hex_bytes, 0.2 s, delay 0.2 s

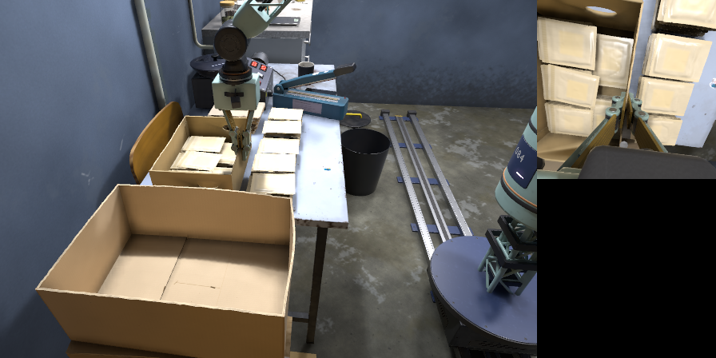R -93 581 902, 0 100 0, 99 0 -11, 3. Base. Camera 1409, -1 61 80, 100 2 0

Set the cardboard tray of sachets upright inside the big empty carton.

7FC8065D7800800800FFF800800800
